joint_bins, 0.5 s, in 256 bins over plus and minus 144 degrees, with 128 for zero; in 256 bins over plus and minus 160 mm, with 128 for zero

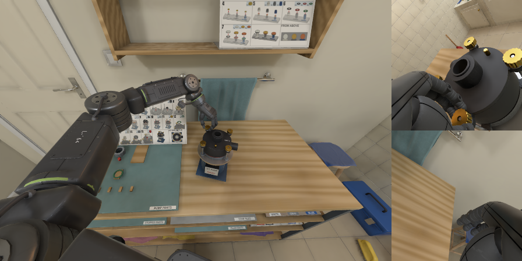R joints 28 105 -4 120 96 -71 29, 419 -384 383, 0 0 -100, 100 0 0, 81, tips 13 -10 103, 18 89 104, 3 90 105, -11 90 102, -24 88 86. L joints 93 31 -96 64 129 -73 -71, 586 116 224, 0 -1 -100, 13 99 -1, 15, tips 16 -26 104, 20 -54 105, 5 -53 104, -8 -36 47, -18 -35 43. Torso joints 718. Base. Head 18 42. Camera 133 25 616, 71 23 -67, 31 -95 0

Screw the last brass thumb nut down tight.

128 128 128 128 128 128 128 255 128 128 128 128 128 128 128 128 128 128 128 128 128 128 128 128 128 128 128 128 128 128 70 133 150 136 130 115 131 128 118 131 128 128 128 128 128 128 128 128 128 128 128 128
